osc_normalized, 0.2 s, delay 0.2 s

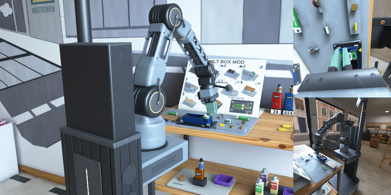R 445 -59 919, 4 -19 -98, -98 -17 0, 8. Base. Camera -756 -711 1281, 74 64 -21, 65 -76 -3

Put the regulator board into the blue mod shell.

[0.000, 0.012, -0.022, -0.132, -0.014, 0.000, 0.89, 0.000, 0.000, 0.000]
